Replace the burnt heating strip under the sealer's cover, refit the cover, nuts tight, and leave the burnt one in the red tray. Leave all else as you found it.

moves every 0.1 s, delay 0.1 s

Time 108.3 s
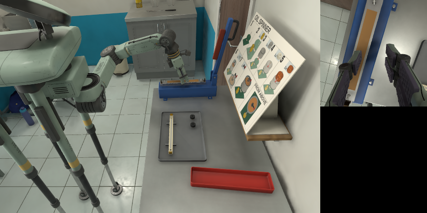C539 R520660510530595504520497402044e421632533

R498504510502516500500
R498507509502511500500
R498512507501506500500
R499515504
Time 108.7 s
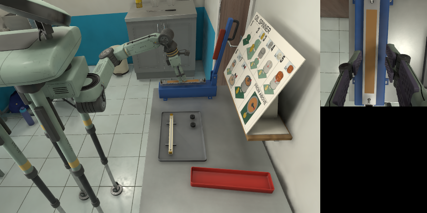C539 R520662515531595499497500400044e418635534

R500516502
R500510501
hold
hold
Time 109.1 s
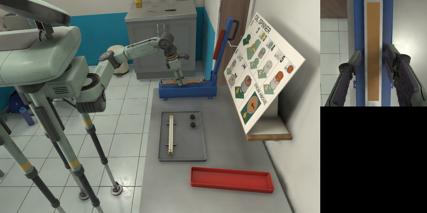C539 R519667516531595499495500400044e417639534

hold
R500500500500500500482
hold
hold
hold
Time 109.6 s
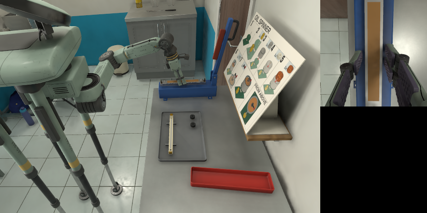C539 R519667516531595499495500400038e417639534

hold
hold
R500500500500500500492
hold
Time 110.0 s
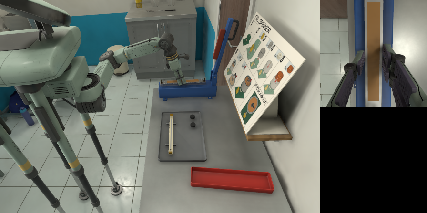C539 R519667516531595499495500400032e417639534

hold
hold
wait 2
R500492500
R500483499
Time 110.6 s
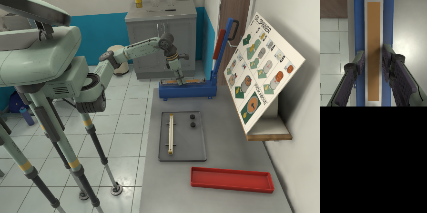C539 R519667516531595499495500400032e417639534

R500475498e503483499
R500472496500499500500
R500476490500495500500
R500485481500491500500
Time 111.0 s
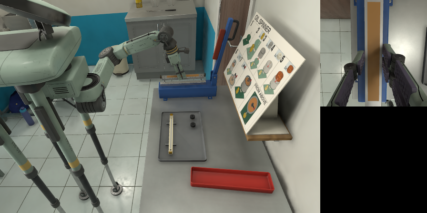C539 R519657515531595499497500400032e418634534

R499495471500486500500e506487498
R498502464500483500500e507488498
R499506458500481500500e512486497
R499506458499481500500e516485496
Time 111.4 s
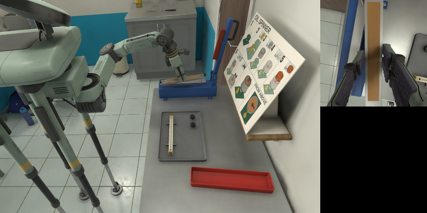C539 R518655502530595506519501402032e421628533

R499506460499481500500e519485495
R499507463499481500500e522484493
R499507467500481500500
R499506470500481500500
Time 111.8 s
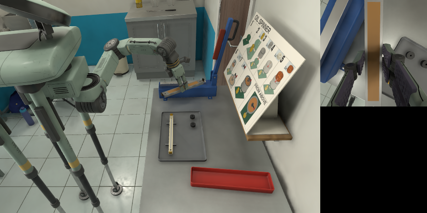C539 R518658485527595514546500411032e430621530

R499506470499481500500
R498507470499482500500
R498508469500481500500e528485486
R499508470500481500500e528484484
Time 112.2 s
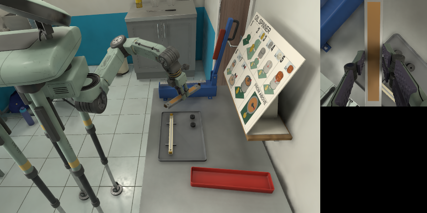C539 R517662472522595521569500427032e441615526

R499508469500481500500
R499509470500481500500
R499510467499481500500
R499512463499481500500e534492476
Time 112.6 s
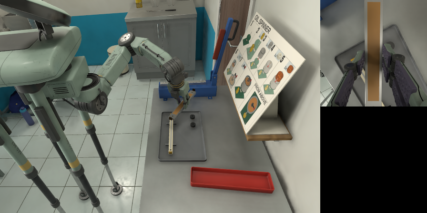C539 R516666459515595527587500450032e454610518

R498514459500481500500e536492472
R498515459500482500500e535496470
R498516460499481500500e534501470
R499515465499483500500e529502473
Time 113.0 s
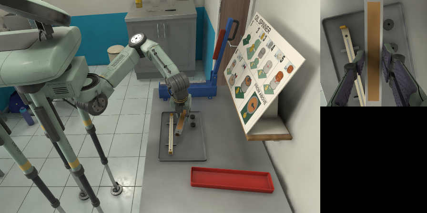C539 R515672441507595530597501476032e469607505

R499515473500486500500
R499515483500491499500
R500516490499495499500
R500518493
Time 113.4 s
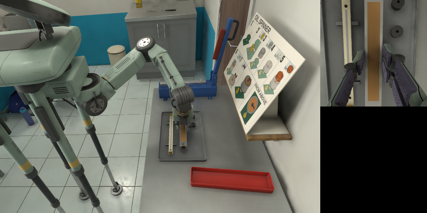C539 R514679431502595531600500494032e478608496

R500517496
R499515499500500500510
R500509500
hold
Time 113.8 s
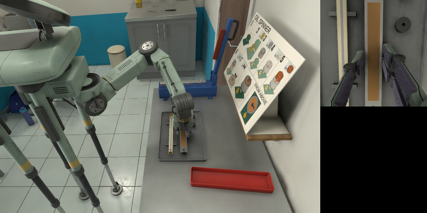C539 R514686430501595531600500495036e481613495

R500500500
hold
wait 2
R500492500e497493500
R499482501500500500488e494488500
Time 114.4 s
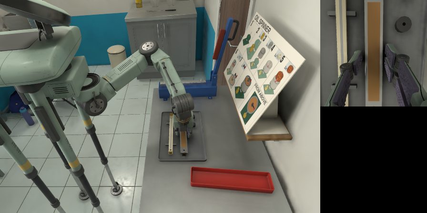C539 R514686430501595531600500495042e481613495

R495475506498500500500e487488509
R490473512494500501500e478492521
R482480522488501501500
R475490529484501500500
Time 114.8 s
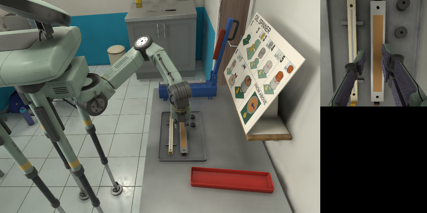C539 R511675434501597524600500495030e476608499

R474497530483500500500
R478501526485500501500
R486508517490500501500e467520524
R494513508
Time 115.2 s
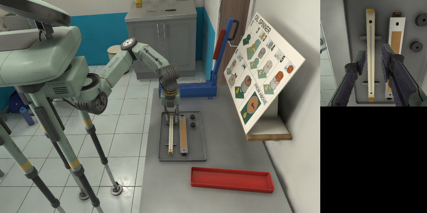C539 R501675446501600500600499494030e452620522

R498510502
hold
hold
hold
R500502492
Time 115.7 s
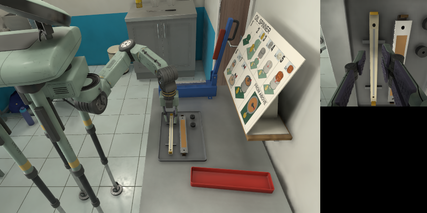C539 R500677447500600500600500494030e451621523

R500504483
R499507474
R499509471e524497486
R500511476e520499488
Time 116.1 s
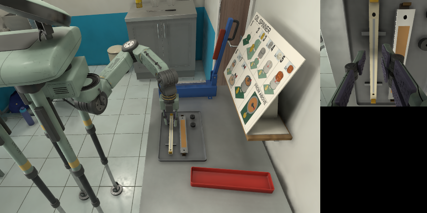C539 R500679441500600500600500494030e456621520

R500513485e513502493
R500513493
R500512498
R500508500
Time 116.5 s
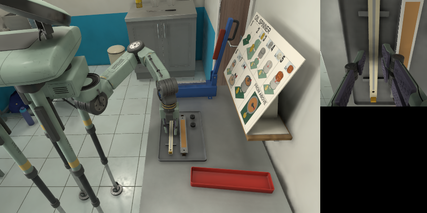C539 R500684433500600500600500494030e463621516

hold
hold
R500500500500500500483
hold
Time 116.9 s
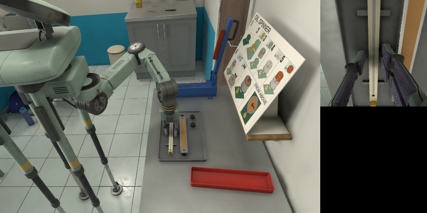C539 R500686433500600500600500494030e463622516

hold
hold
hold
hold
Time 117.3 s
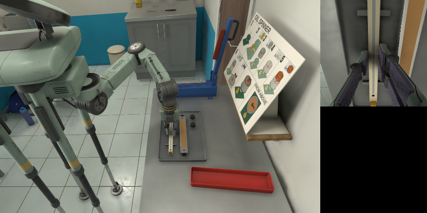C539 R500686433500600500600500494018e463622516

R500499500500500500493
R500499500500500500504
R500500500
hold
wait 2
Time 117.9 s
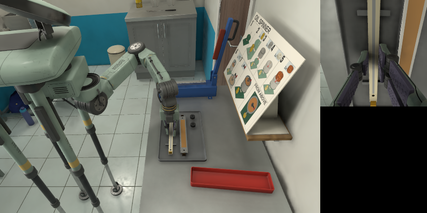C539 R500686433500600500600500494017e463622516

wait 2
R500492500
R500483501
R500476504
R502475507500501500500e491488502
R504478512501506497500
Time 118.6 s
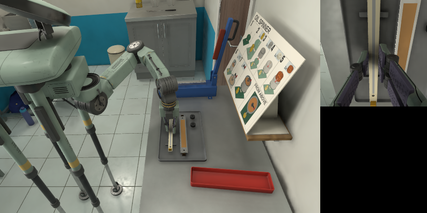C539 R500680434500600500600500494017e462620516

R505482518503510493500
R506485524504513491500
R507486530504515490500
R508487533504516490500e468506517
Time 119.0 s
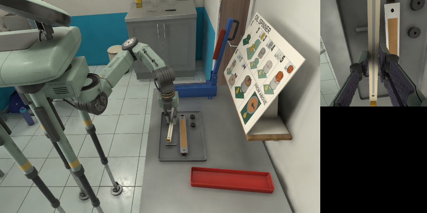C539 R502672441509600503598492481017e455617520

R509487535505516490500e466506516
R509487535505516491500e467508514
R508489534505516492500e469511512
R508490532506517496500e477508508
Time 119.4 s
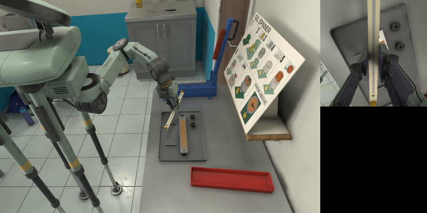C539 R506666456524597504588480458017e441621527

R507491528508517500500
R507492528509517502500
R506492530508517502500
R506492530508518501500
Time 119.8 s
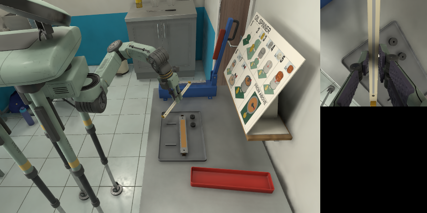C539 R509662469528596507574483435017e433623530

R506493529508518501500e488500502
R507493529508517502500
R507493529508517502500
R507494528507517502500
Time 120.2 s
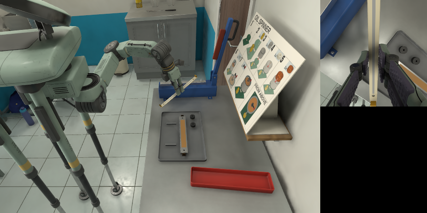C539 R513659482528595511554493416017e429624531

R506494529506517503500
R506494531502517506500e497500500
R507494533499516510500e502496499
R507496533498515511500e503487497
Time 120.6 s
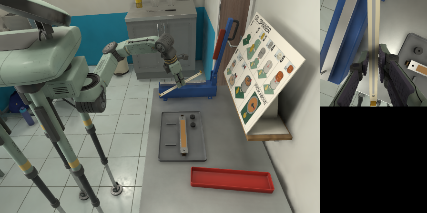C539 R516656496524597509529502404017e427625532

R507496532498515511500e507485496
R506496530497515511500e513491496
R506497528497514511500e516496496
R505501522498511509500e515496496
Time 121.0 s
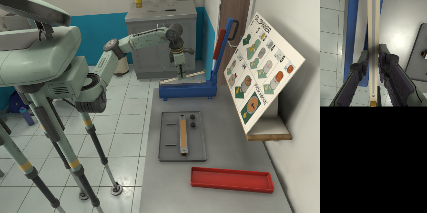C539 R519654508510599502509501400017e430621530

R503504516499509507500e510493496
R501509509500505503500e501490497
R501514506e498495499
R501516503
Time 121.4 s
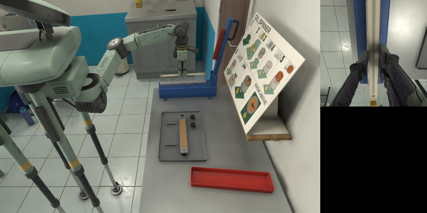C539 R521656515500600499496499400017e434619529

R500514501
R500508500
hold
R500500499
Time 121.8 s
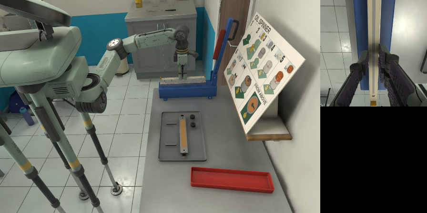C539 R521662516500600500496500400017e433620529

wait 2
R500501500
hold
R500503500
R500504500
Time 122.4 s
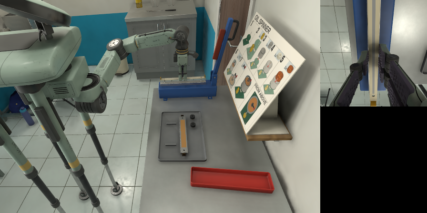C539 R521662516500600500496500400017e433621529

R500504500
R500504500
R500504500
R500504500
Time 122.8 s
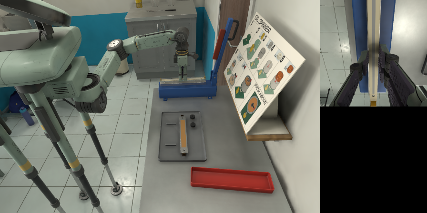C539 R521664516500600499496499400017e433622530

R500505500
R500505500
R500505500
R500504500
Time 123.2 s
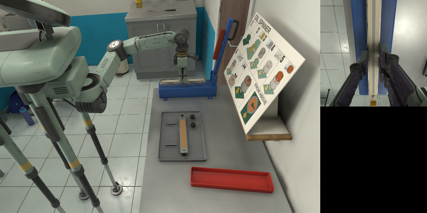C539 R521666516500600500496500400017e433623530

R500504500
R500504500
R500504500
R500506500
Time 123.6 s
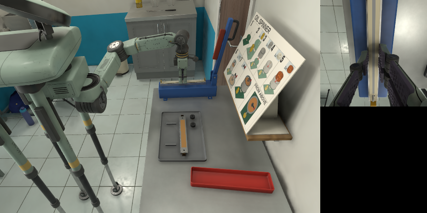C539 R521667516500600500496500400017e433624530

hold
R500500500
hold
hold
hold
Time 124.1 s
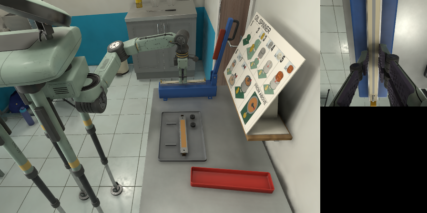C539 R521667516500600500496500400017e433624530

hold
hold
R500501500500500500510
R500501500500500500509
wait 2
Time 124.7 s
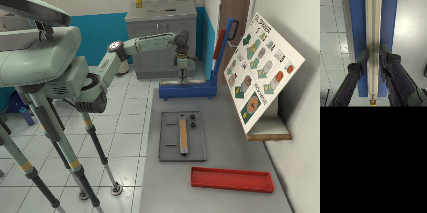C539 R521667516500600500496500400026e433624530

R500496500
R500487500
R500479497501499499518
R500476491501498498500
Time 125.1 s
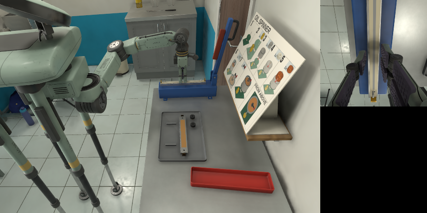C539 R521664516500600500496500400026e433623530

R499478483501494495500e494487498
R499488477502489492500e487490500
R499496473502486489500e484496502
R500500470502485488500e486498502
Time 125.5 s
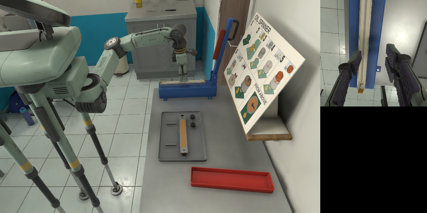C539 R520657506512599503511502401045e429618530

R500502468502485488500e489497501
R499503466502485489500e493496500
R499504466501485490500e499494498
R499504468499484492500e503493497
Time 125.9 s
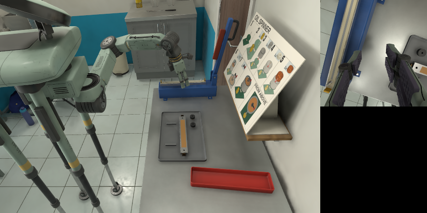C539 R520658494525596510530502405044e426617530

R499504469496483494500e507494497
R499504470493483497500e510495497
R498505469492483498500
R498506470492483498500
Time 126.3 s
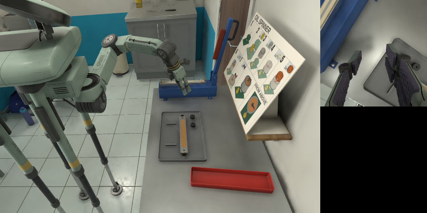C539 R519659481530595511553493416044e429614528

R499506470491483498500
R499506470491483498500e513495495
R499507470492483499500
R498507471492483499500
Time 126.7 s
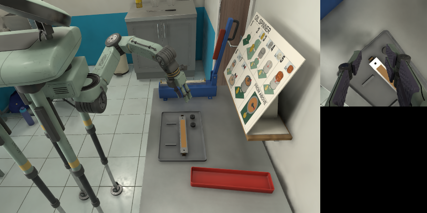C539 R518662468530595507572482433044e434613527

R498507470493483499500
R498507471495483500500e525501492
R498508469499483502500e537501486
R498510467503483505500e546494477
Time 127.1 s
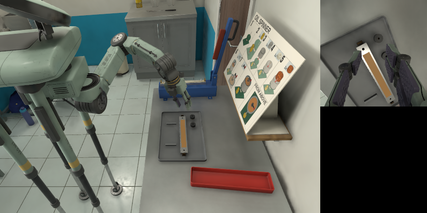C539 R517665455528596507587477456044e443611523

R498510468506484507500e552496471
R498510468507484508500e552498467
R498511469507484508500e546494464
R498511470507484508500e540491461
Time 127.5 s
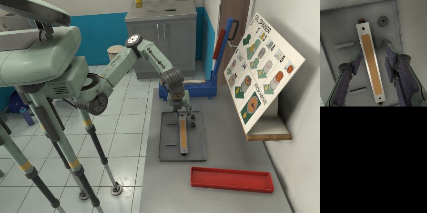C539 R515670441515597521597490476044e464610511

R497513474506486507500e533495465
R498516480504490505500
R499518488502494503500
R500518494501497501500
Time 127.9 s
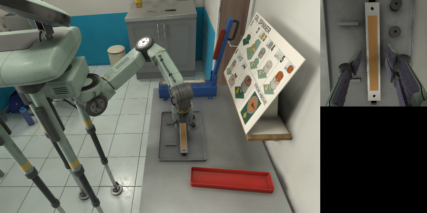C539 R514676431502595530600500494044e478608496

R500514498
hold
hold
hold
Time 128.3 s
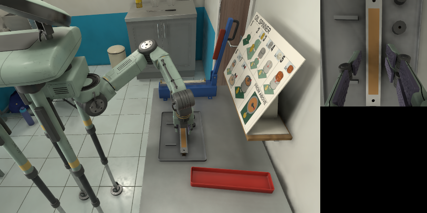C539 R514681430501595531600500496045e481611494

R500505500
R500511500
R500513499
R500511500e501501500
R500507500
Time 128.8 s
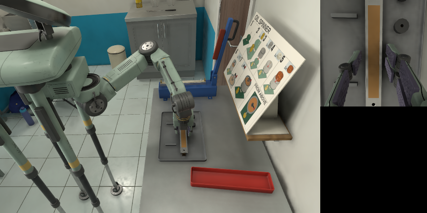C539 R514684430501595531600500495044e481613494

hold
hold
R500499500500500500482
hold
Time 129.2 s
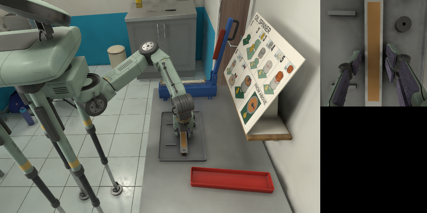C539 R514686430501595531600500495044e481613494

R500500500
hold
hold
hold
